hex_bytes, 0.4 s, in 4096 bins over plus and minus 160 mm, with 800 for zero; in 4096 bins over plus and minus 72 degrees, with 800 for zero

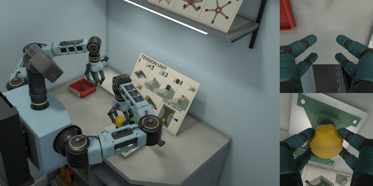R -29 1041 1235, 0 100 0, -92 0 40, 36, tips 19 -26 131, 19 26 131, -19 26 131, -19 -26 131. L -181 996 1494, 0 100 0, 70 0 -71, 32, tips 19 24 131, 19 -24 131, -19 -24 131, -19 25 131. Base. Camera 1954, 3 58 82, 100 -6 0

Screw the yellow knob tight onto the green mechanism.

7FF8028007FE8028F99D080870683A80094F85B8009558628006B3862800800800800800800B7A800800800800800800800800800800800800800800800
